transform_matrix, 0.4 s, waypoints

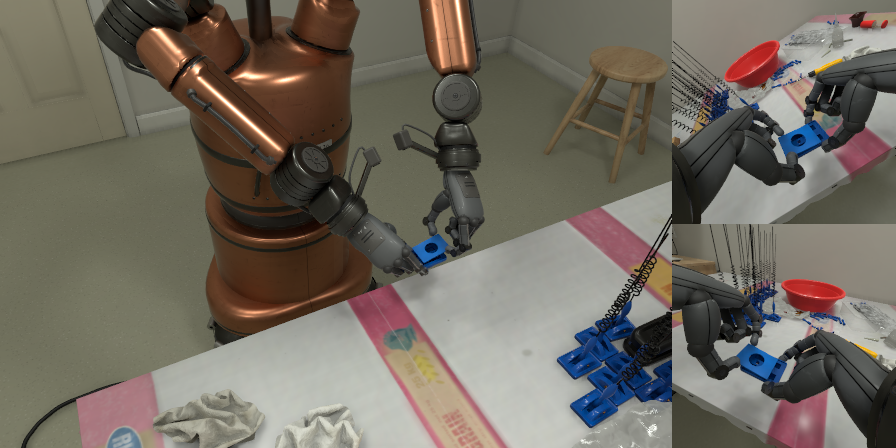R 647 0 97, 1 68 -74, 100 -1 0, 22, tips 12 15 105, 12 60 105, 5 38 53, -8 36 47. L 642 43 107, -3 -35 -94, -100 -3 4, 17, tips 14 -19 90, 14 -61 91, 5 -37 57, -8 -35 50. Camera 1110 -352 678, -67 32 -67, 43 90 0
right matrix: 0.012 1.000 0.009 0.647 0.737 -0.015 0.676 0.000 0.676 -0.001 -0.737 0.097; gripper: 0.022; thumb: 0.012 0.015 0.105; index: 0.012 0.060 0.105; middle: 0.005 0.038 0.053; ring: -0.008 0.036 0.047
left matrix: 0.047 -0.999 -0.026 0.642 -0.936 -0.035 -0.350 0.043 0.349 0.041 -0.936 0.107; gripper: 0.017; thumb: 0.014 -0.019 0.090; index: 0.014 -0.061 0.091; middle: 0.005 -0.037 0.057; ring: -0.008 -0.035 0.050

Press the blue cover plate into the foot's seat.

right gripper: 0.007; thumb: 0.013 0.025 0.103; index: 0.013 0.051 0.103
left matrix: 0.044 -0.999 -0.019 0.643 -0.935 -0.035 -0.354 0.035 0.353 0.033 -0.935 0.103; gripper: 0.014; thumb: 0.014 -0.020 0.090; index: 0.014 -0.058 0.090
